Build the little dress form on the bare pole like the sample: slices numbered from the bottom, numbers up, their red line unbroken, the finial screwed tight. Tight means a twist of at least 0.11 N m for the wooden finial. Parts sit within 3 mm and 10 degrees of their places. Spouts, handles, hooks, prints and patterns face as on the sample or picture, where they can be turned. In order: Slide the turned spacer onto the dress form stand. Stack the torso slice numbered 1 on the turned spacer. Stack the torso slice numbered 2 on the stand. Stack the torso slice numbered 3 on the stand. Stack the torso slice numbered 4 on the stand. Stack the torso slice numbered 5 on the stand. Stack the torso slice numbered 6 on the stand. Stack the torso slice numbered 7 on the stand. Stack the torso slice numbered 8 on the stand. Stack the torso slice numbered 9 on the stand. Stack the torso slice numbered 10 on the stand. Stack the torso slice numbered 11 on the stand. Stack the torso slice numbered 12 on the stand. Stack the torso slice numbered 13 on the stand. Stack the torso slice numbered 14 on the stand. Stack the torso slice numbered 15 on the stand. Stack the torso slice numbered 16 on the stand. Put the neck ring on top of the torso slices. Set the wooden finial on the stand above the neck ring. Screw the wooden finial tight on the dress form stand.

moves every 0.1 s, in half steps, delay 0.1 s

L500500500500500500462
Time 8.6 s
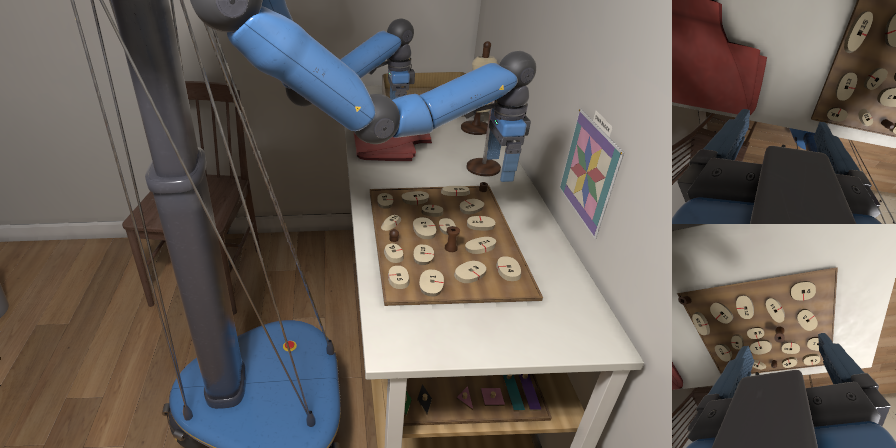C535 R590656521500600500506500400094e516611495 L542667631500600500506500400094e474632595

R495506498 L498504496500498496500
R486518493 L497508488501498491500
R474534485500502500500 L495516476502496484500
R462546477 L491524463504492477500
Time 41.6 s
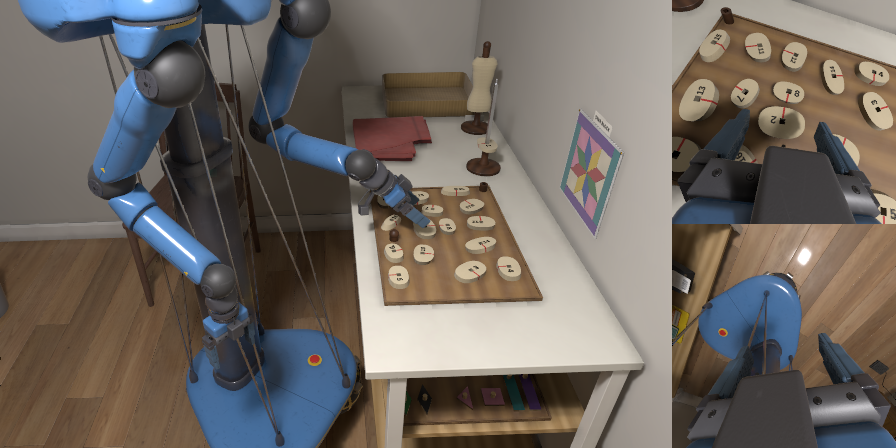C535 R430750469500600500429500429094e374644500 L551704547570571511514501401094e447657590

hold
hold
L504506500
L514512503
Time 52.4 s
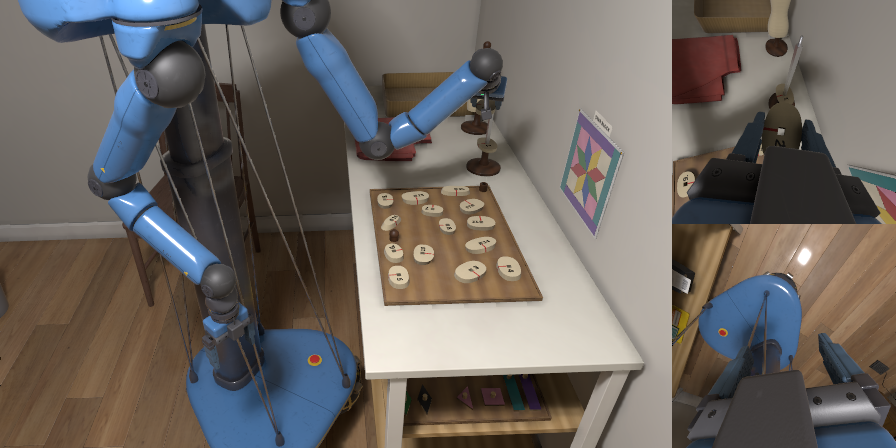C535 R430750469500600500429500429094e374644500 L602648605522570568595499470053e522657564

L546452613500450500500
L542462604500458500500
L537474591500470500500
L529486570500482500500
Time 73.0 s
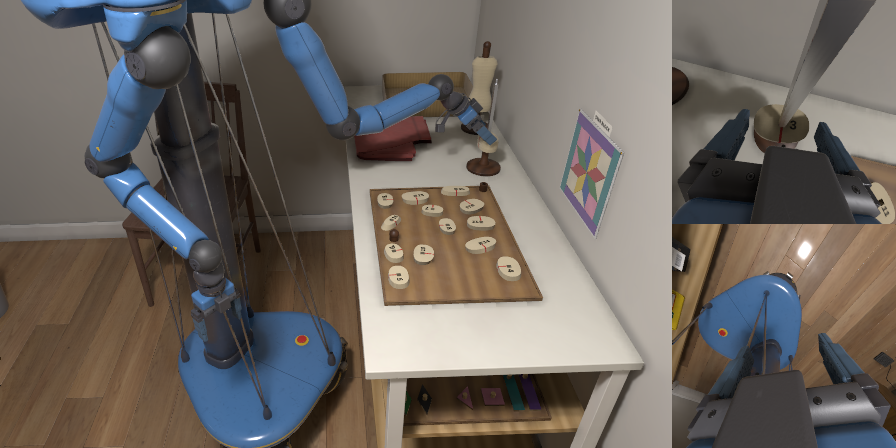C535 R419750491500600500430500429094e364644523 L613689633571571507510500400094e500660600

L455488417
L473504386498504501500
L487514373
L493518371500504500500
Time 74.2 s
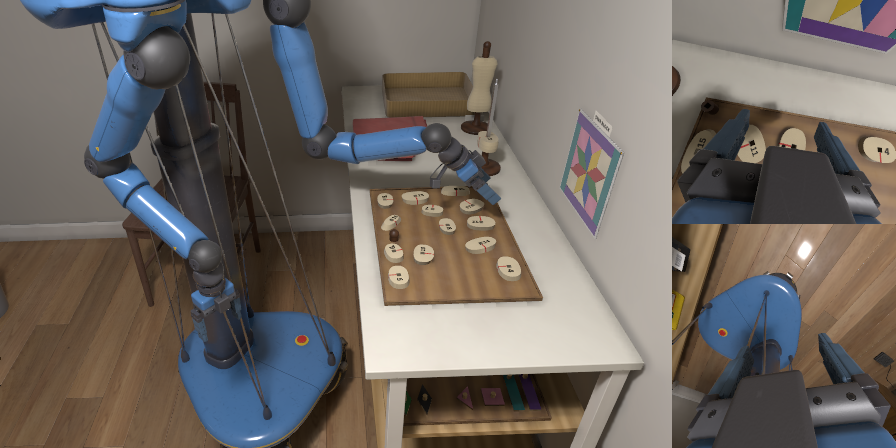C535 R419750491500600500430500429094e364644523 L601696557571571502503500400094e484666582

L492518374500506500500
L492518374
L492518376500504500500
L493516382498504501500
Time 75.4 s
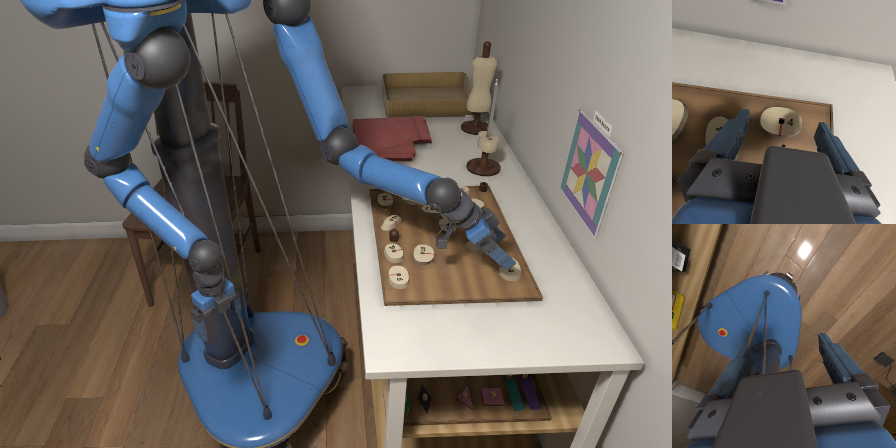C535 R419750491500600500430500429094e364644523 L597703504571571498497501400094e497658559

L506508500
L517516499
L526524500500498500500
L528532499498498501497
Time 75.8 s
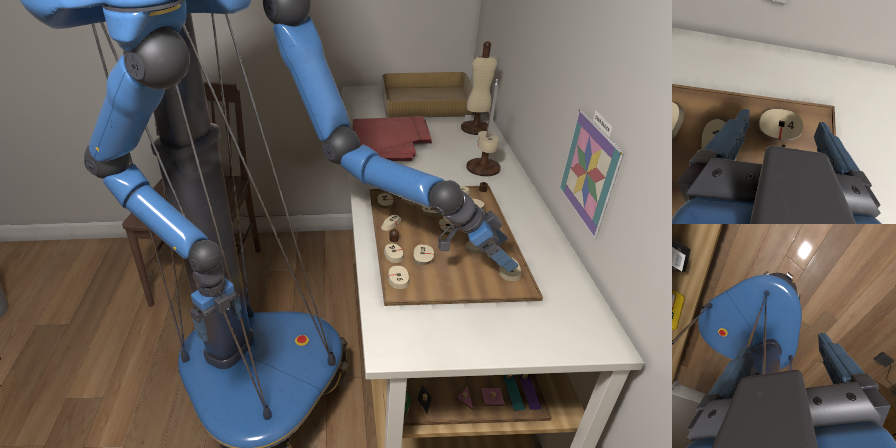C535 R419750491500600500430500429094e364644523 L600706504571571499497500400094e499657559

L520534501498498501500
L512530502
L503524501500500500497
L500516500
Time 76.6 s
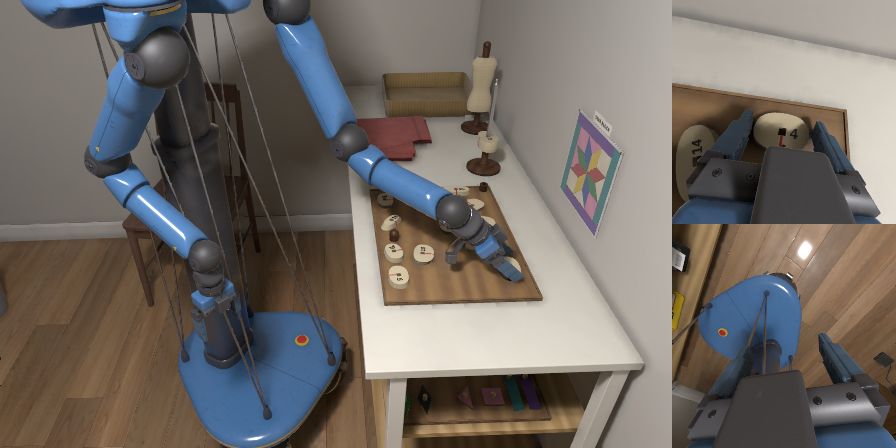C535 R419750491500600500430500429094e364644523 L604715504571571499499500400082e504654555

L500500500500500500497
hold
hold
L500500500500500500497
hold
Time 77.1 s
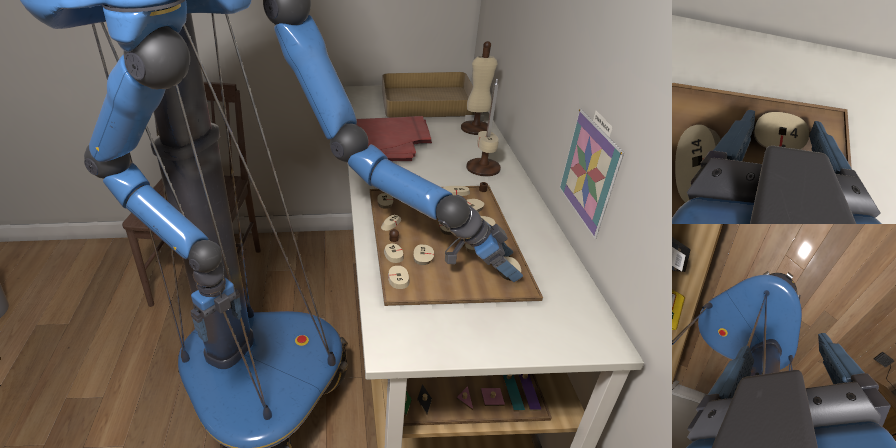C535 R419750491500600500430500429094e364644523 L604715504571571499499500400079e504654555

hold
L500498500500500500497
L500500500
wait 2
L499498498500500500497
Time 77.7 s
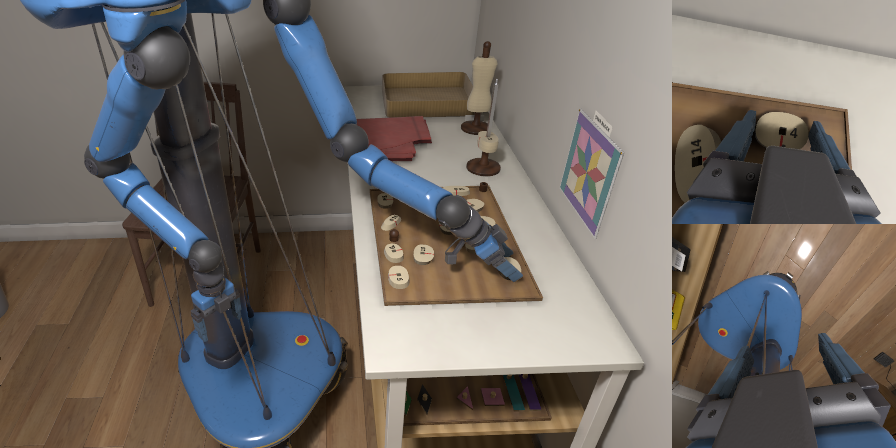C535 R419750491500600500430500429094e364644523 L604715504571571499499500400077e504654555

hold
L500490500
L499472503
L501452517
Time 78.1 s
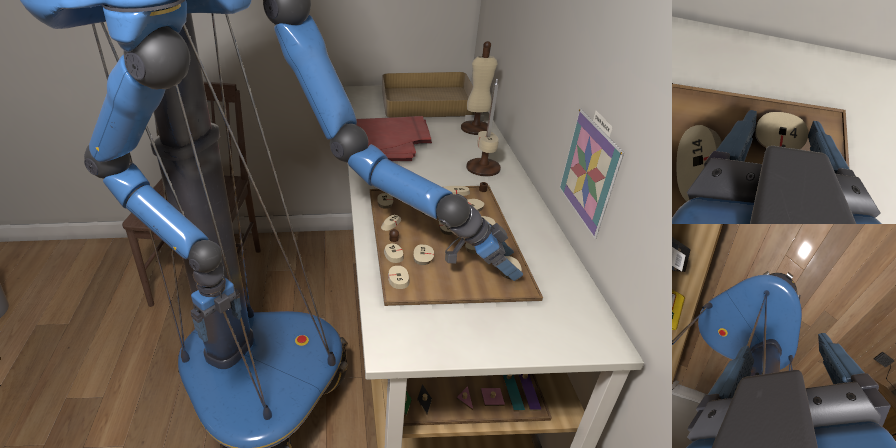C535 R419750491500600500430500429094e364644523 L604714504570571499499500400076e504654555

L505434539500498500500
L508426568
L509424591500498500500
L511426606502496499500
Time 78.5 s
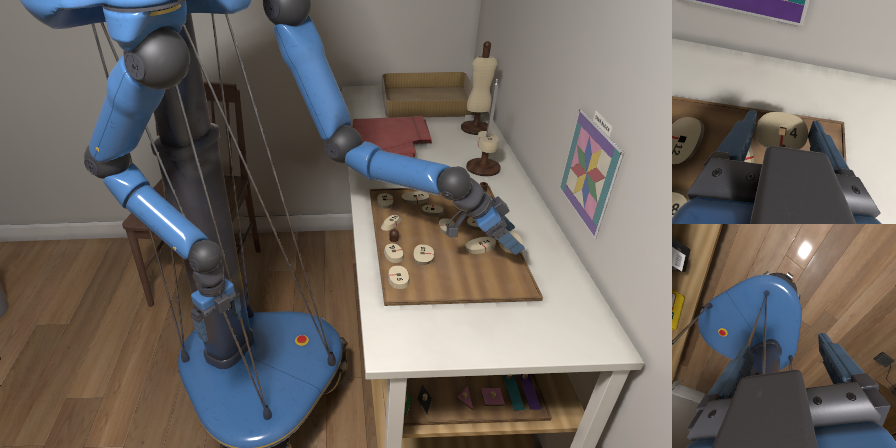C535 R419750491500600500430500429094e364644523 L605699515570571499500500400076e500658562

L513428611501496497500
L513430611500496500500
L513432611500496500500
L513432611502496499500
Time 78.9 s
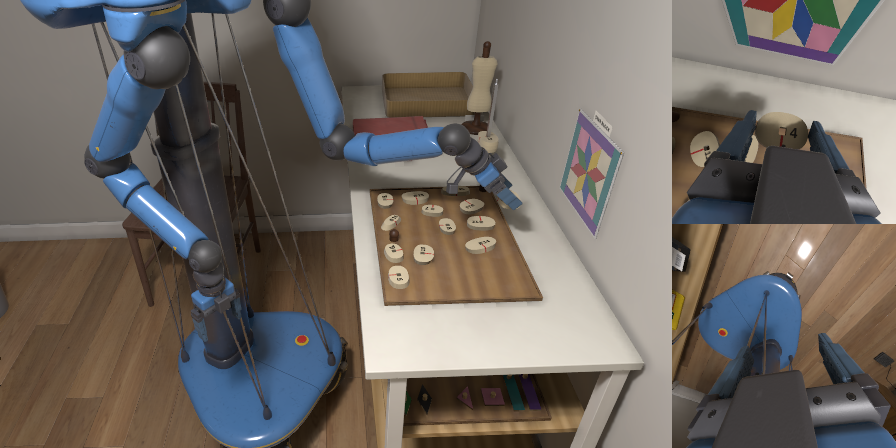C535 R419750491500600500430500429094e364644523 L607683539571571501502499400076e497661572

L513432611502496499500
L512430609500496500500
L512430609500496500500
L512430609500494500500
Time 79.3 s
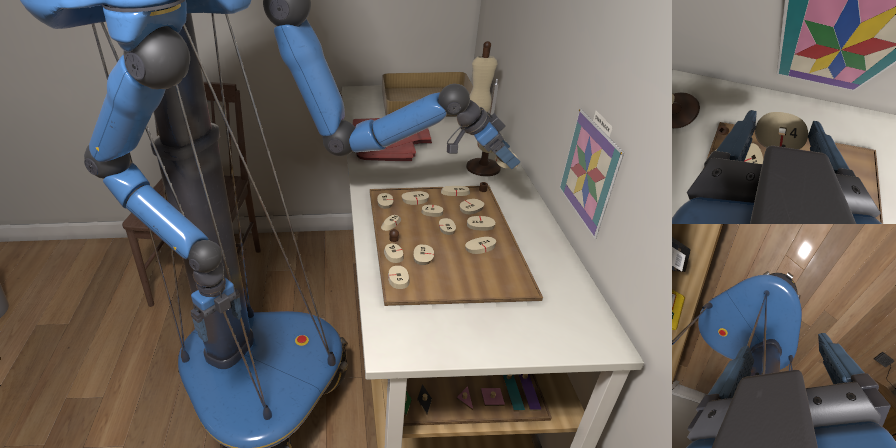C535 R419750491500600500430500429094e364644523 L610668563571571503504499400076e498662578

L512432609
L513432611502496499500
L513434611502496499500
L512438614500496500500
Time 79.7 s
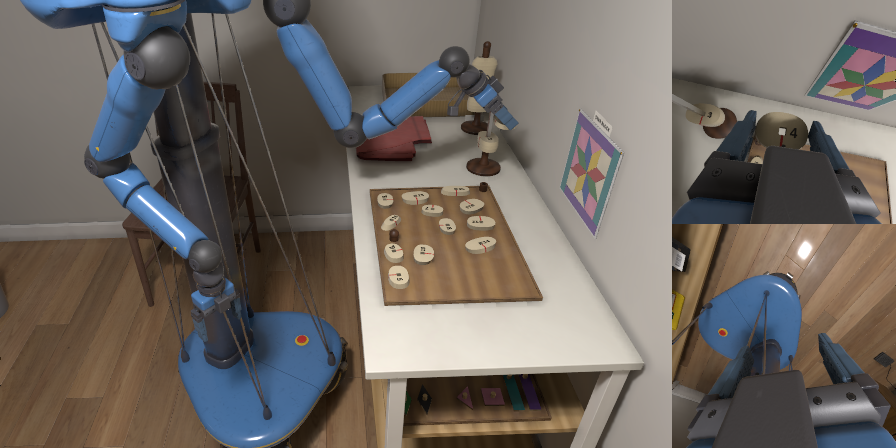C535 R419750491500600500430500429094e364644523 L613652588571570505507500400076e506659585

L513440616500496500500
L513450616
L511460617500498500500
L510474608
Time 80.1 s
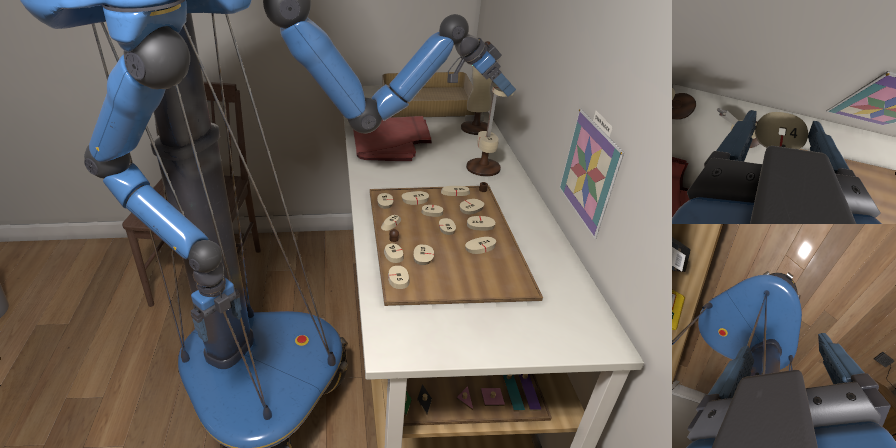C535 R419750491500600500430500429094e364644523 L616641614571571506509500400076e515653596

L510488593
L507498571
L504500548502498499500
L502502527
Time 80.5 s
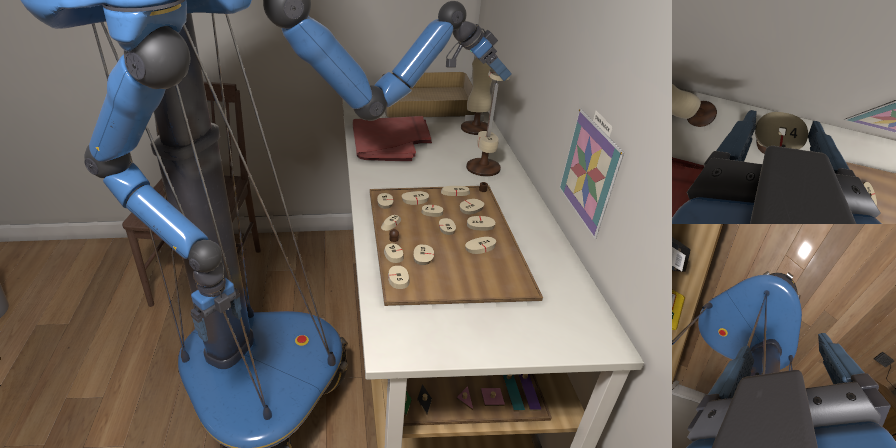C535 R419750491500600500430500429094e364644523 L617638633570571506509499400076e519649606

L502500510
hold
hold
hold
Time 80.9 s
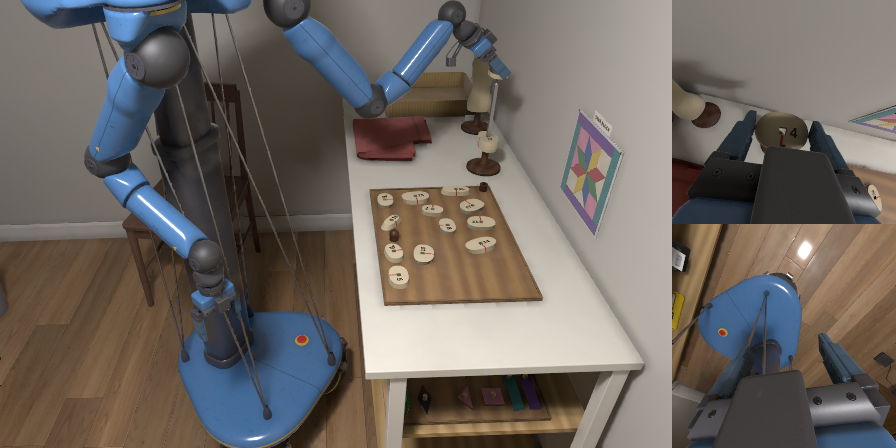C535 R419750491500600500430500429094e364644523 L618638635571570507510500401076e520648608

L500510500
L498518501
L498522501498500501500
L499522498
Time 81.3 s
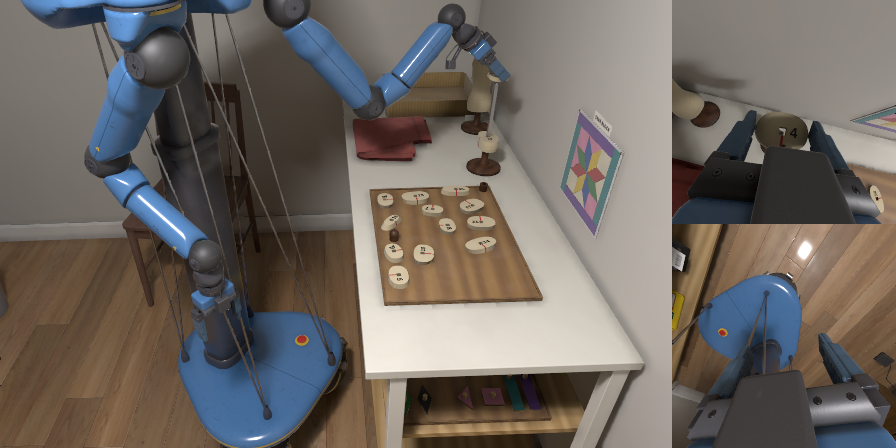C535 R419750491500600500430500429094e364644523 L618641635571570507510500401076e519649607

L499524498
L500524500
L500524500
L500526500
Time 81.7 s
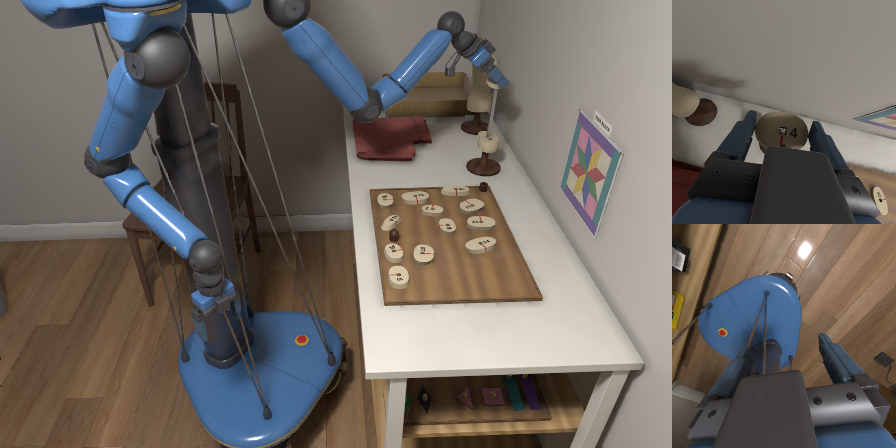C535 R419750491500600500430500429094e364644523 L618646635570571507510499401076e516651606

L500538500
L500552500
L500566500
L500576500
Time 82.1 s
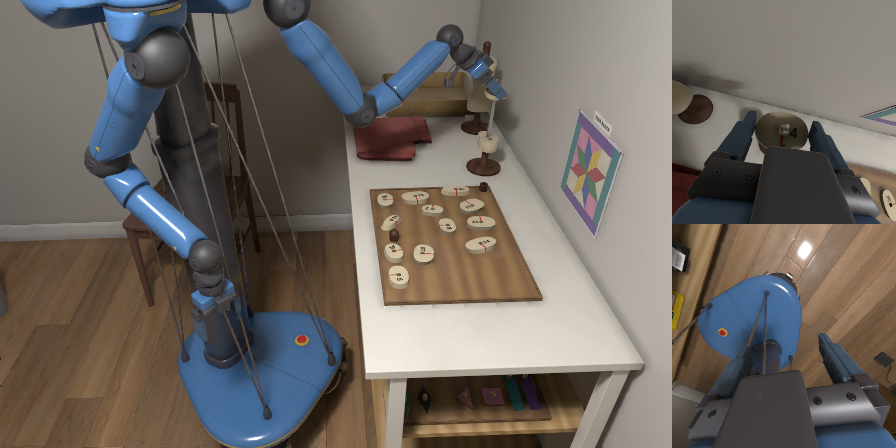C535 R419750491500600500430500429094e364644523 L618656635570571507510499401076e513653605

L499582498
L500582500
L500578500
L499574498
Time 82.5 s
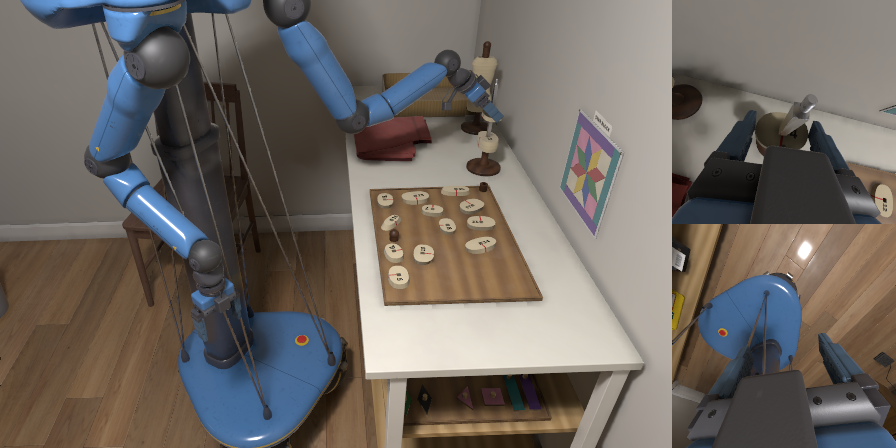C535 R419750491500600500430500429094e364644523 L618674635570571507510499401076e507657602

L499560498
L497546499
L498534501
L500524500500500500517
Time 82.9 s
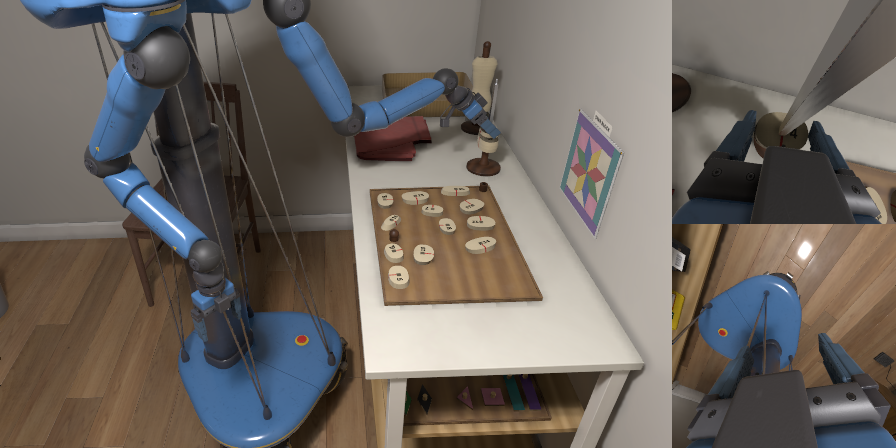C535 R419750491500600500430500429094e364644523 L618686635571571507510499401076e504659601

L500514500
hold
hold
hold
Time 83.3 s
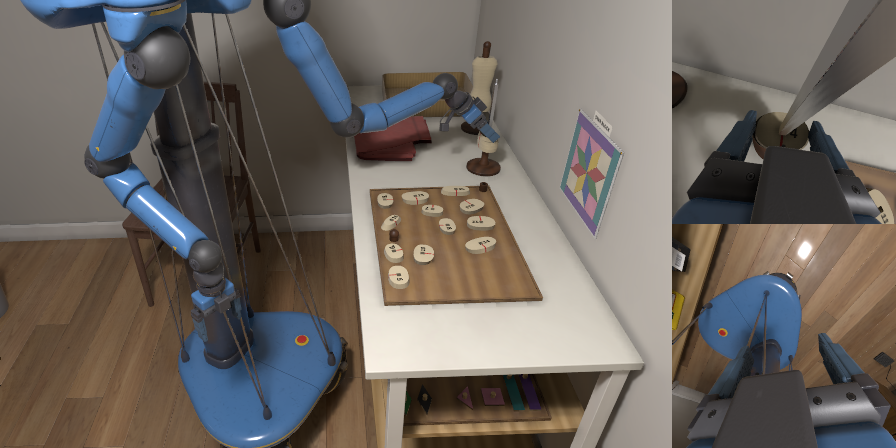C535 R419750491500600500430500429094e364644523 L618689635570571507510499401081e503659601

hold
hold
hold
L484490498
L465480495
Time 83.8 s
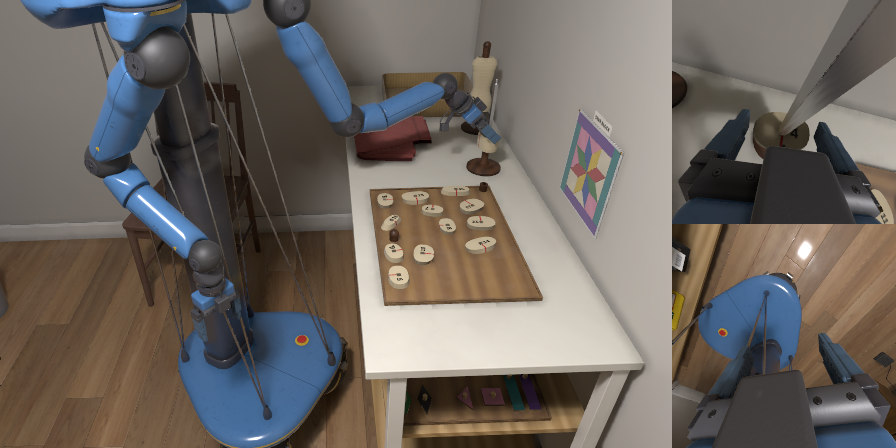C535 R419750491500600500430500429094e364644523 L617689635570571507510499401093e503659601

L445474482
L429474464
L425488433
L429502406500502500500
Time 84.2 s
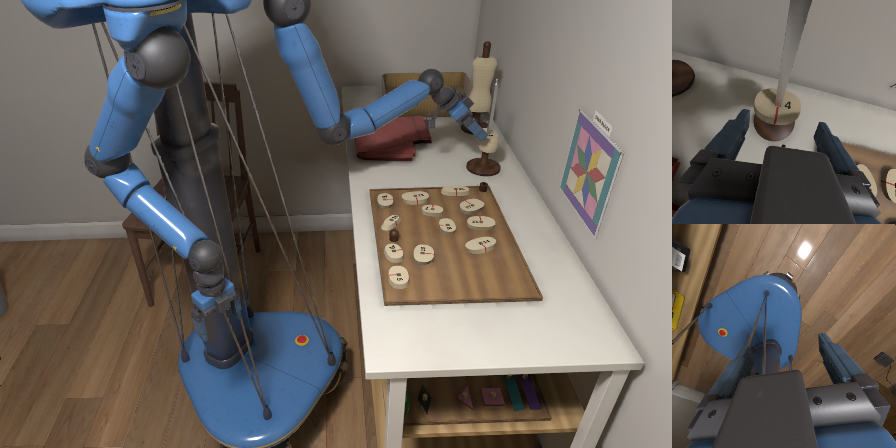C535 R419750491500600500430500429094e364644523 L604684629570571507510499401093e494663597

L432512392
L435518388500502500500
L439518387
L439518389500502500500
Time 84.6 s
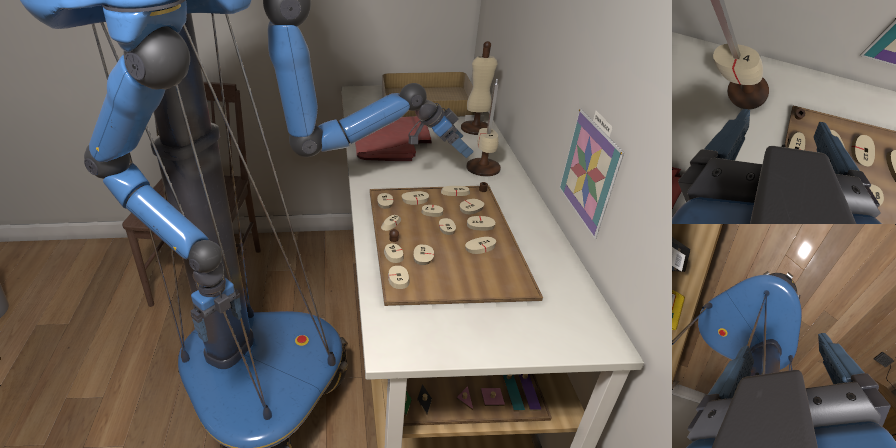C535 R419750491500600500430500429094e364644523 L589686605571571506509500400093e475667588

L437518389
L437518389498504501500
L439520389
L439520389
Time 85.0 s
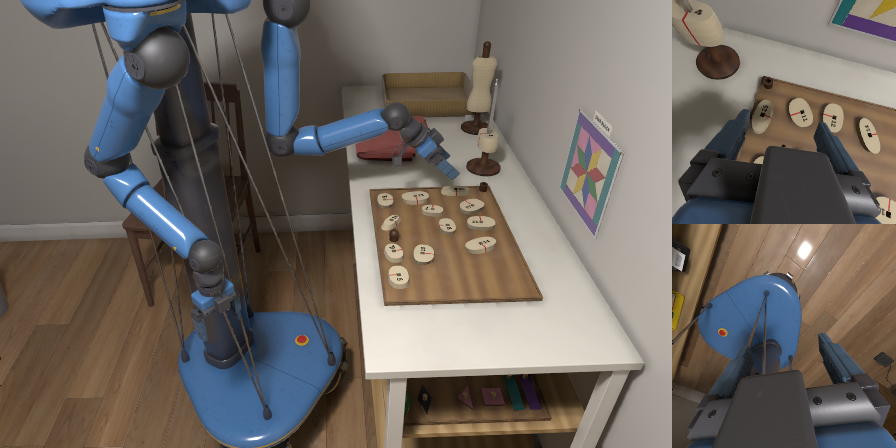C535 R419750491500600500430500429094e364644523 L575690581570571505508500400093e458667587

L439518387500502500500
L439518387
L439520389500504500500
L439520389
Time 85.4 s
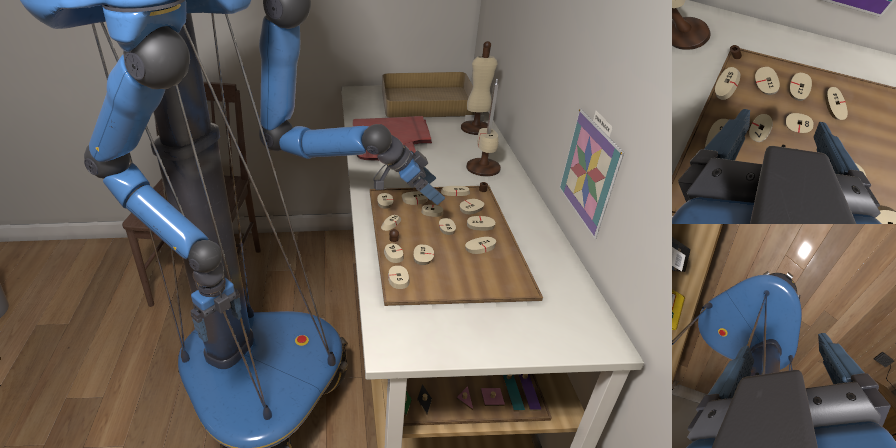C535 R419750491500600500430500429094e364644523 L561694556571570505507500400093e453666595

L439520387
L438520385498502501500
L439520387
L439520387499504503500
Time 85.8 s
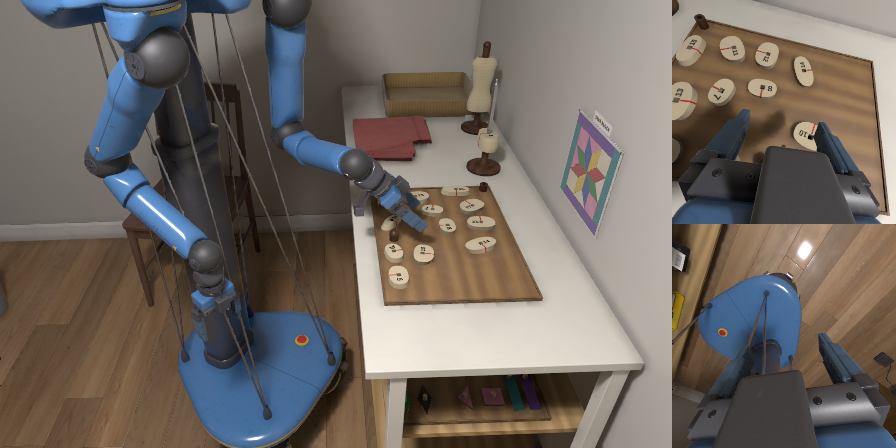C535 R419750491500600500430500429094e364644523 L547698532571570504506500400093e461666597

L439518389
L442518394
L450514410
L460512428501502502500
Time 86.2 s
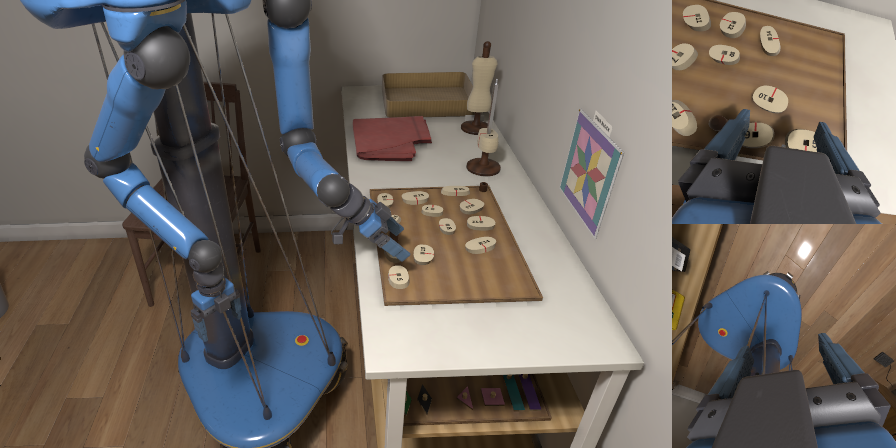C535 R419750491500600500430500429094e364644523 L534702509571570503504500400093e469667585

L472508447
L481506464
L491504482
hold
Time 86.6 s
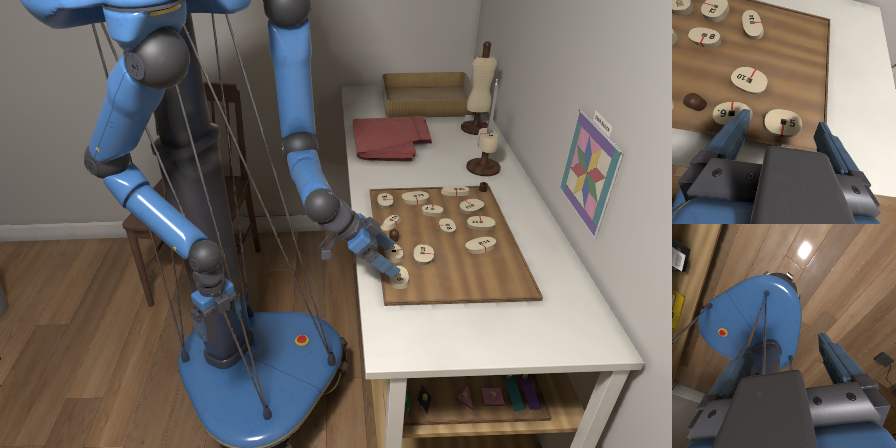C535 R419750491500600500430500429094e364644523 L528704498571570503504500400093e471667575

hold
L509506501
L520516501500500500497
L526524500
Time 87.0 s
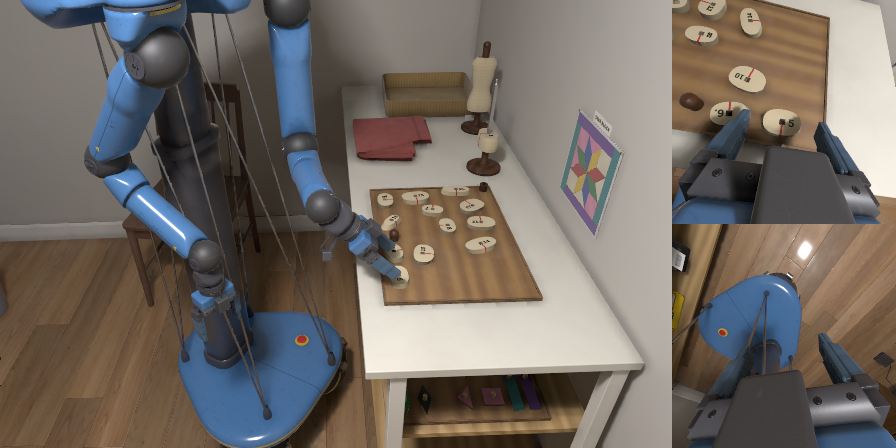C535 R419750491500600500430500429094e364644523 L530705498571571503503500400093e471666575

L529530501
L520532501
L511530500498500501497
L504524500
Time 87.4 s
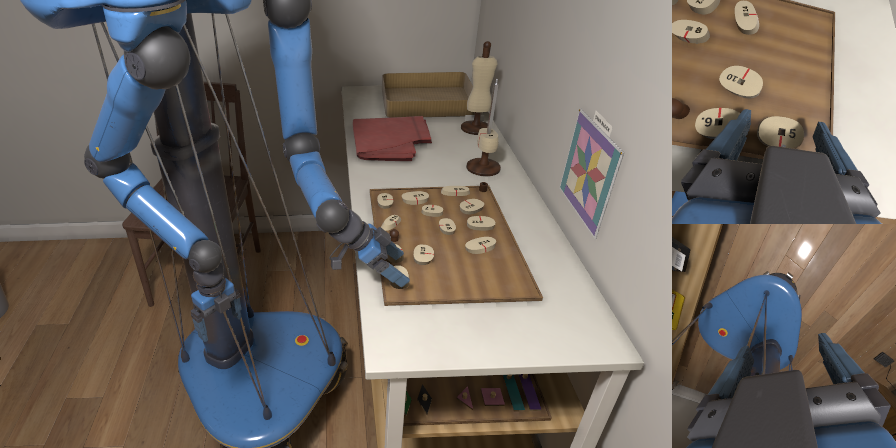C535 R419750491500600500430500429094e364644523 L535712498571571503504500400087e472666574

L500518500500500500497
hold
L500502500500500500497
hold
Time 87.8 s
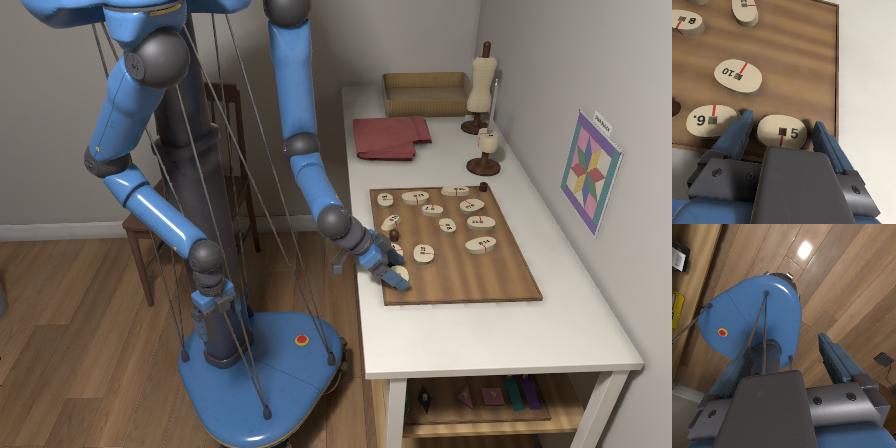C535 R419750491500600500430500429094e364644523 L535715498571571503504500400081e472666573

L500500500500500500497
hold
L500498500500500500497
hold
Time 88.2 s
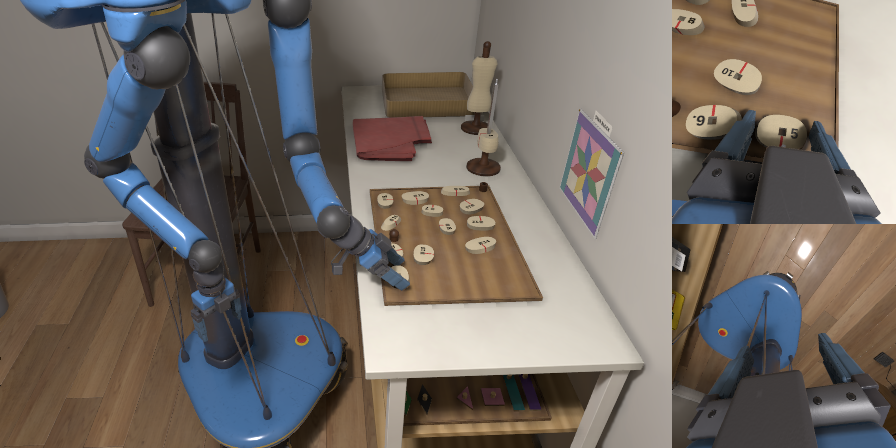C535 R419750491500600500430500429094e364644523 L535715498571571503504500400075e472666573

L500500500500500500497
hold
hold
L500500500500500500497
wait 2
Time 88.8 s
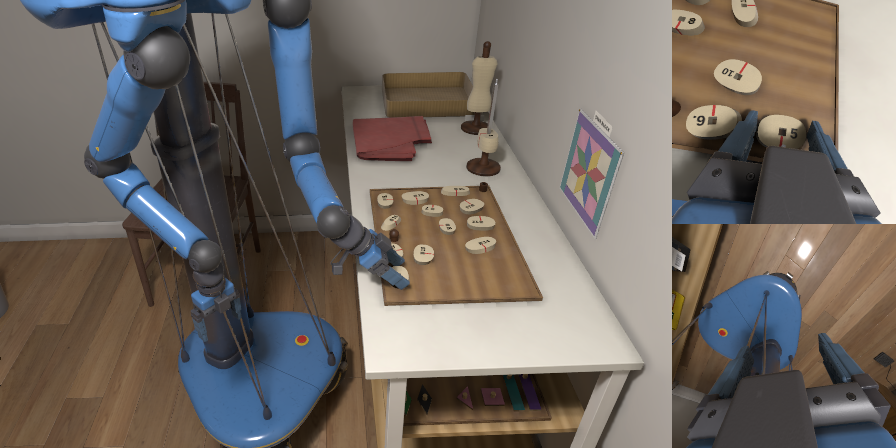C535 R419750491500600500430500429094e364644523 L535715498571571503504500400072e472666573

L500500500500500500497
L500498500
L500482500
L502464504
L514448523
L527436545500498500497
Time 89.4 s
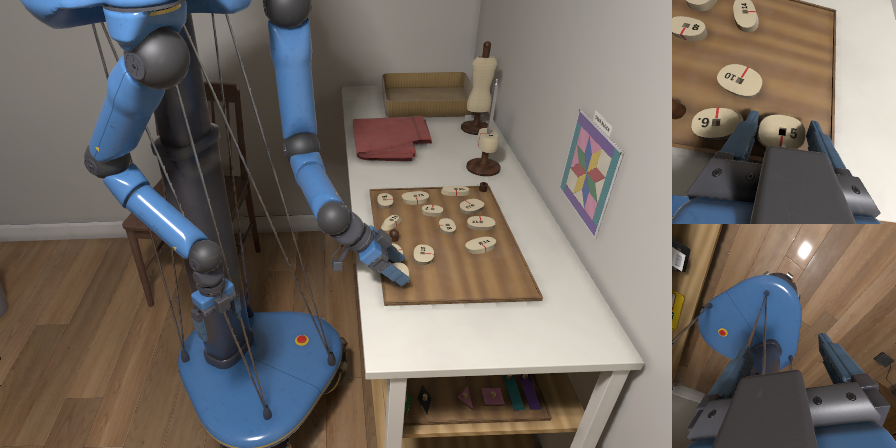C535 R419750491500600500430500429094e364644523 L535711498571571503504500400070e472666574

L541434569
L553436586
L558438595
L559442597
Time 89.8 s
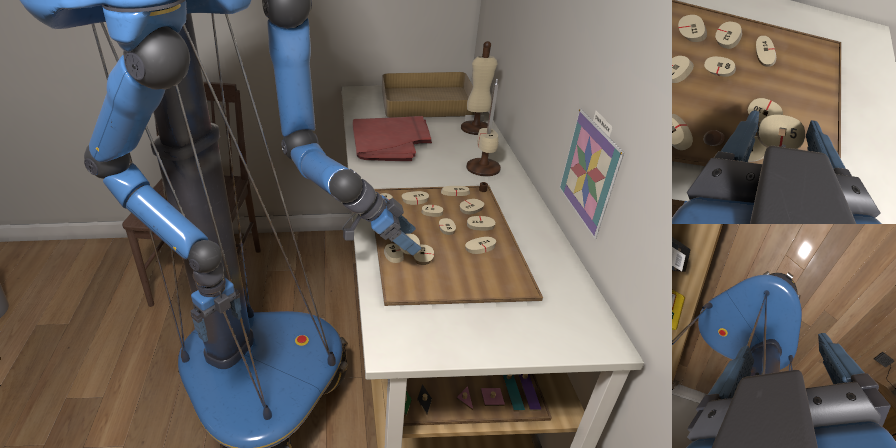C535 R419750491500600500430500429094e364644523 L544697513570571503504500400069e470667583

L558444599502498499500
L560442599501496497500
L559442597
L559444597500498500500
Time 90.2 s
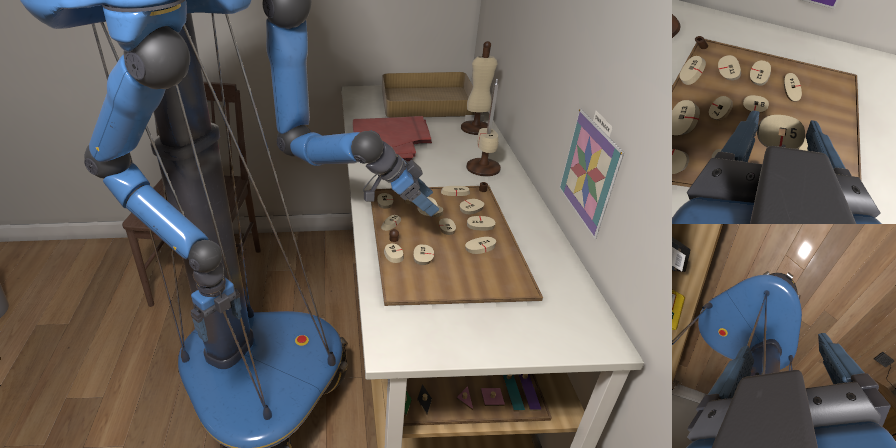C535 R419750491500600500430500429094e364644523 L557684534570571504505500400069e466667590

L560444599
L562444598502498499500
L562442598
L560442599
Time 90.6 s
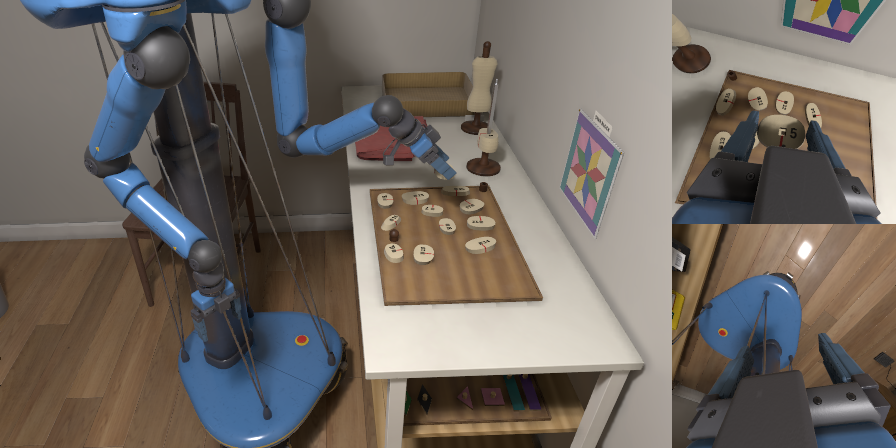C535 R419750491500600500430500429094e364644523 L570671556570571504506500400069e467667587

L560444599500496500500
L562444598
L562442598
L560442599
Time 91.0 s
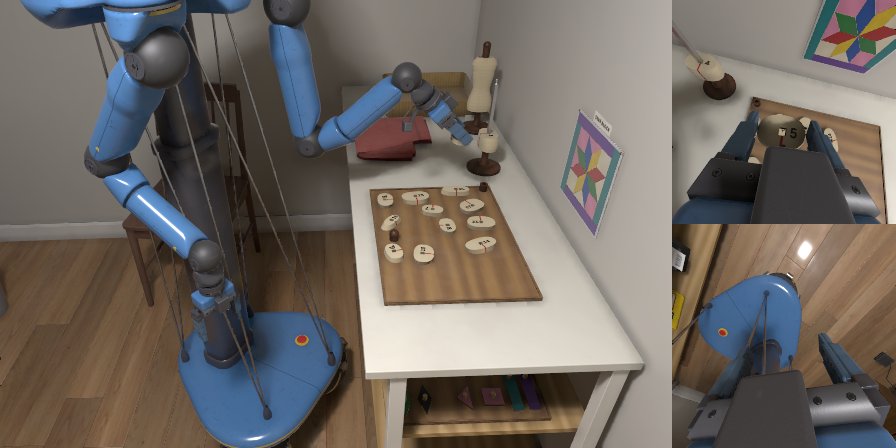C535 R419750491500600500430500429094e364644523 L583659578570571505507500400069e480666585

L559446597502498499500
L560446599
L561450601499498498500
L559454601500496500500
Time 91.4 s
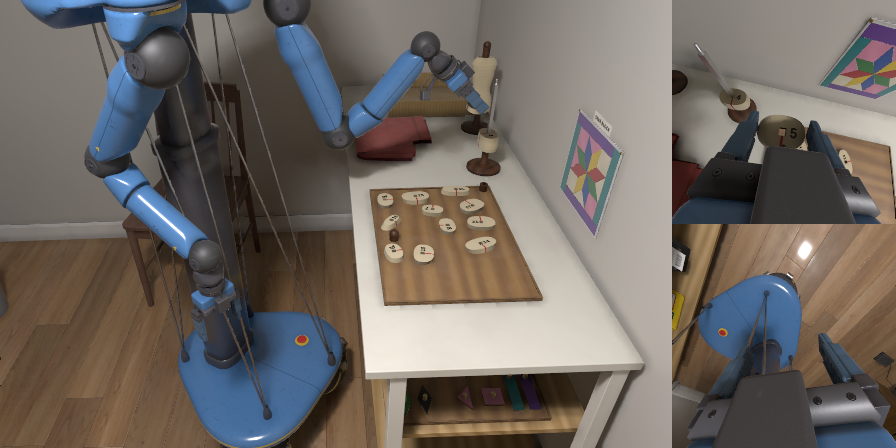C535 R419750491500600500430500429094e364644523 L597647600570571506508500400069e500662590

L559464601
L560472599
L553486586
L541496569
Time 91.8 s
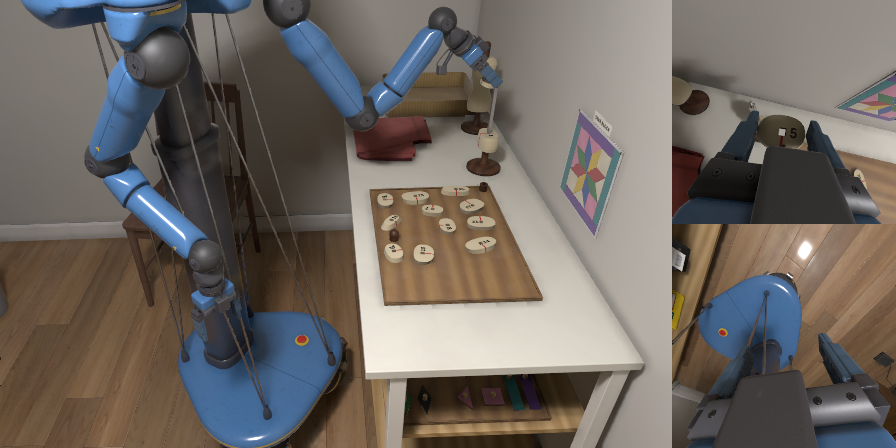C535 R419750491500600500430500429094e364644523 L610639622570571506509500400069e515653601

L529500549
L520500533
L511502515
hold
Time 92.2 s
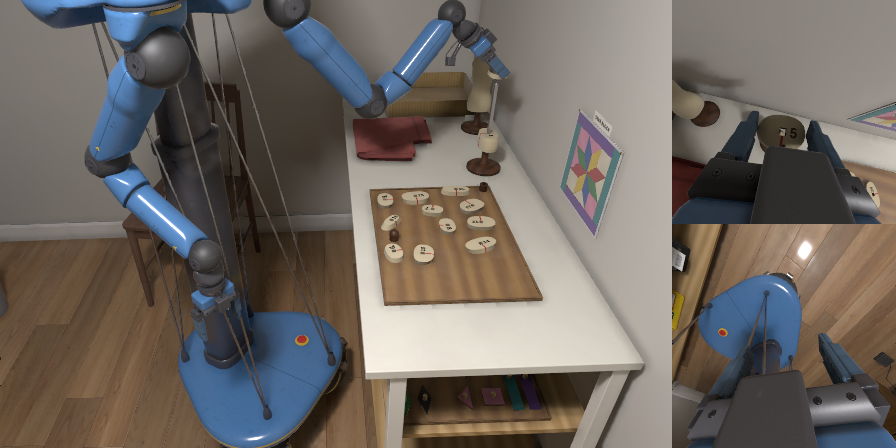C535 R419750491500600500430500429094e364644523 L618638635570571506509500400069e520648608

hold
hold
hold
hold
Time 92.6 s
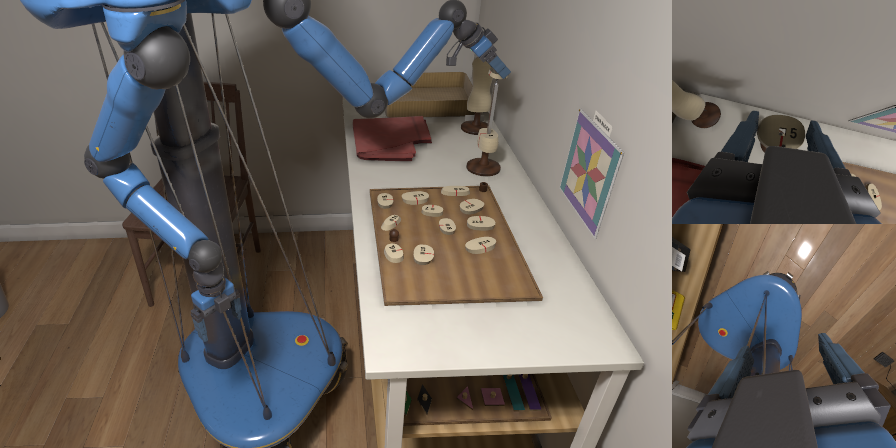C535 R419750491500600500430500429094e364644523 L618638635570571507510500400069e520648608

L498510501
L498520501500502500500
L500522500
L500522500
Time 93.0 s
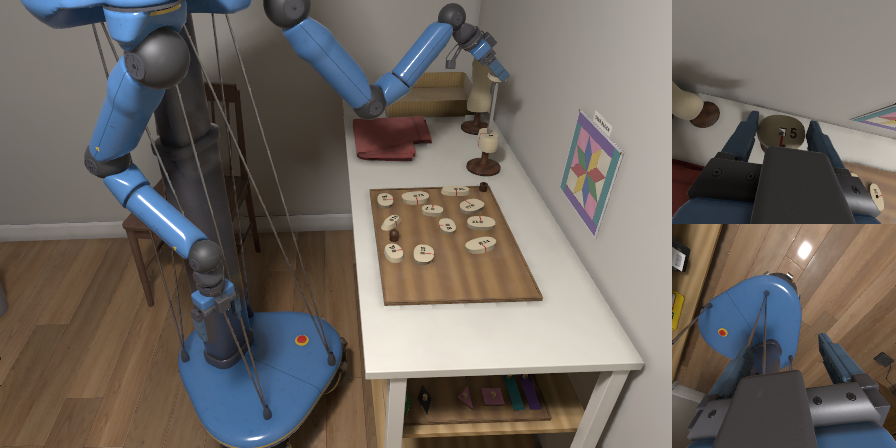C535 R419750491500600500430500429094e364644523 L618641635570571506509500400069e519649607

L499526498
L499526498
L500526500
L500536500
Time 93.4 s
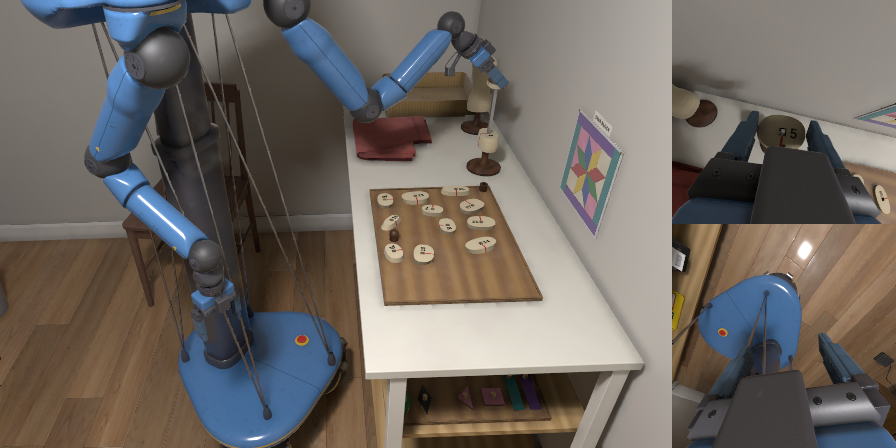C535 R419750491500600500430500429094e364644523 L618647635570571506509500400070e517651606

L500552500
L500566500500500500508
L500578500
L498584501500500500508
